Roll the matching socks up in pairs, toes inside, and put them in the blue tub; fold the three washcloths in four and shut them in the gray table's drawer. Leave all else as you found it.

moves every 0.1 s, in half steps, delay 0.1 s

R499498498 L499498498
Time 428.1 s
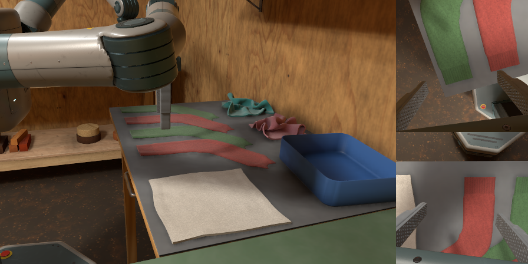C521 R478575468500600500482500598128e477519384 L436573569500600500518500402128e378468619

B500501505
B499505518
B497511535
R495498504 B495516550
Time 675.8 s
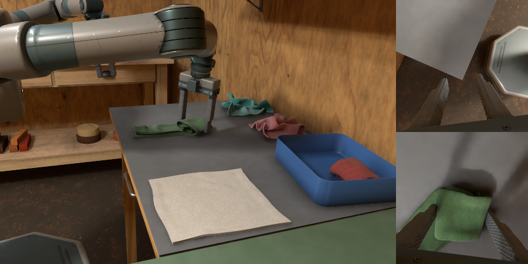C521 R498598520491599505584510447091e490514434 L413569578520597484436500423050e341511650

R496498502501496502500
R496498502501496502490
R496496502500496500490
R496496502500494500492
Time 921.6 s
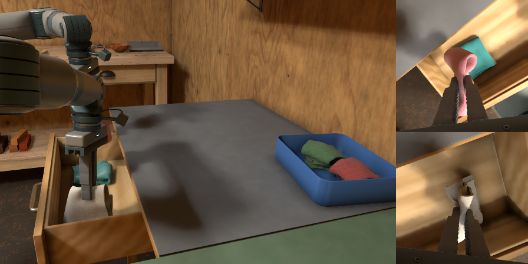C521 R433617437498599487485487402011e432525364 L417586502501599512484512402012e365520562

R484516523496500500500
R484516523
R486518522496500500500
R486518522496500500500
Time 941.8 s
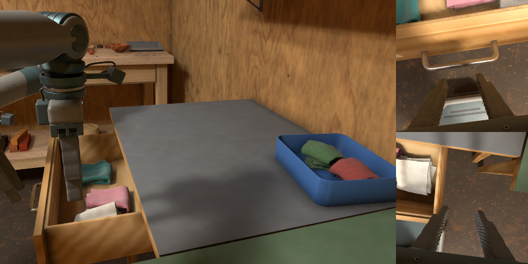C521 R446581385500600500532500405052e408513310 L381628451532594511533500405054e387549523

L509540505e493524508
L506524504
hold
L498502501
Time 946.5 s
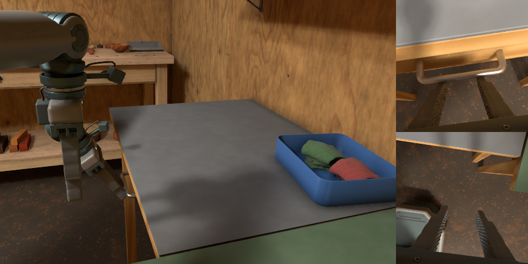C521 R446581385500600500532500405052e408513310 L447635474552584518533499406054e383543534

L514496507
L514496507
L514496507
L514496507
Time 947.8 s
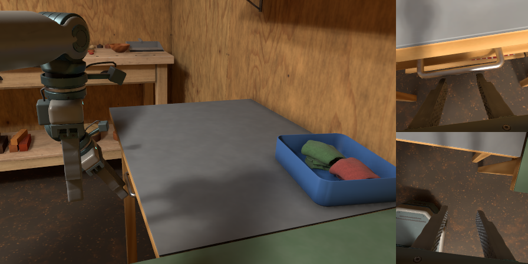C521 R446581386500600500532500405052e408513310 L445634473552583518533500405054e383543534

L426480484e499494503
L422470483e500484504
L420464484e501480502
L420458484
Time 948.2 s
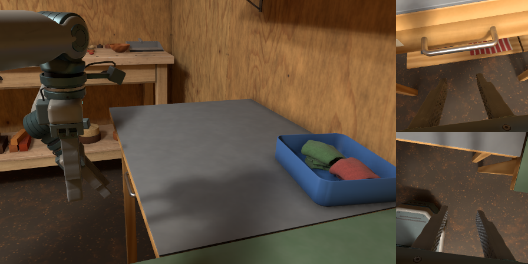C521 R446581385500600500532500405052e408513310 L432630470553583518532499405054e383541535

L423456487
L425454491
L427452494e501476502
L428448498
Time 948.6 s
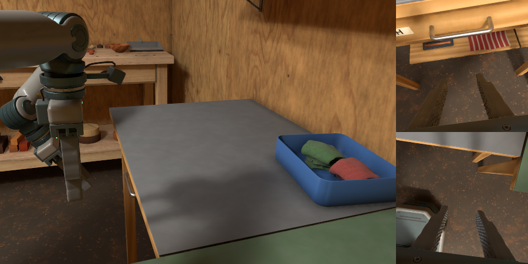C521 R446581385499600500532500405052e408513310 L420623468553583518532499405054e382538536

L432444501
L434442504
L437444507
L455458508
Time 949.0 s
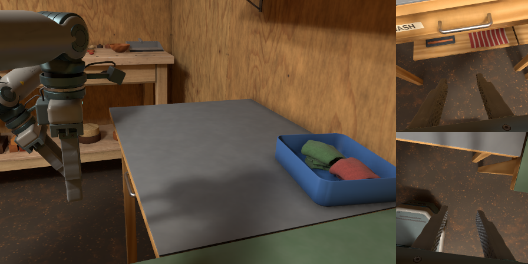C521 R446581385500600500532500405052e408513310 L409614469553583517532499405054e382533537

hold
L490492502
hold
hold
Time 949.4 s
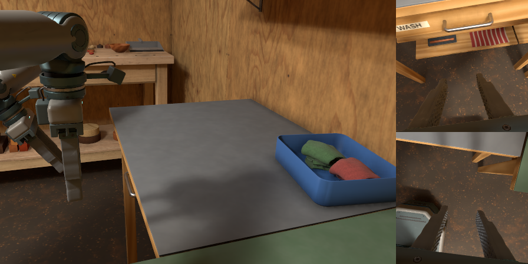C521 R446581385500600500532500405052e408513310 L407611469552583518533500405054e382532538

hold
hold
hold
hold
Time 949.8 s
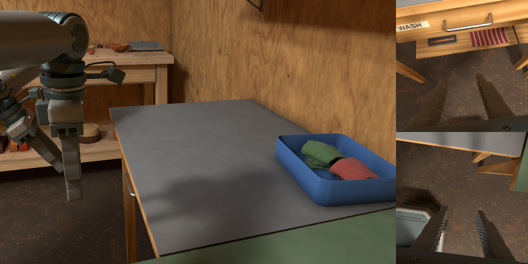C521 R446581385500600500532500405052e408513310 L407611469552583518533500405054e382532538

L498498501
hold
hold
hold
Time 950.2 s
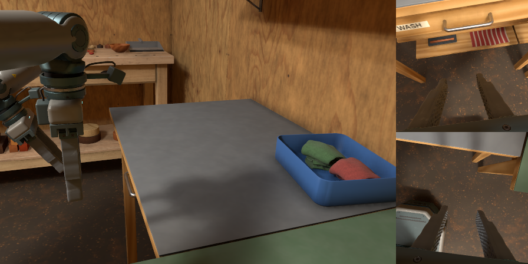C521 R446581385500600500532500405052e408513310 L407611469552583518533500405054e382532538

done
